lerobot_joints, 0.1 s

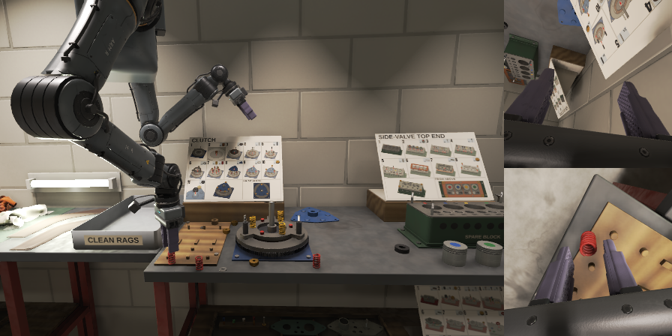R joints -28 36 -51 111 6 -66 38, 83 -153 59, 0 0 -100, -27 96 0, 37. L joints 1 6 -18 135 11 -97 -4, 460 148 432, 59 -14 -79, 23 97 0, 76. Torso joints 671. Base. Camera 42 -947 419, 35 92 -18, 93 -36 -2
{"right_j1.pos": -28.2, "right_j2.pos": 35.9, "right_j3.pos": -51.2, "right_j4.pos": 110.7, "right_j5.pos": 6.4, "right_j6.pos": -66.2, "right_j7.pos": 37.8, "right_grip.pos": 39, "left_j1.pos": 0.7, "left_j2.pos": 5.7, "left_j3.pos": -18.1, "left_j4.pos": 135.5, "left_j5.pos": 11.4, "left_j6.pos": -97.2, "left_j7.pos": -4.2, "left_grip.pos": 81, "t1.pos": 671.0, "forward.pos": 0.0, "left.pos": 0.0, "turn_left.pos": 0.0}

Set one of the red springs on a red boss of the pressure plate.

{"right_j1.pos": -28.1, "right_j2.pos": 35.5, "right_j3.pos": -51.0, "right_j4.pos": 109.9, "right_j5.pos": 6.1, "right_j6.pos": -65.8, "right_j7.pos": 37.7, "right_grip.pos": 39, "left_j1.pos": 0.7, "left_j2.pos": 5.6, "left_j3.pos": -18.1, "left_j4.pos": 135.5, "left_j5.pos": 11.4, "left_j6.pos": -97.2, "left_j7.pos": -4.2, "left_grip.pos": 81, "t1.pos": 670.9, "forward.pos": 0.0, "left.pos": 0.0, "turn_left.pos": 0.0}
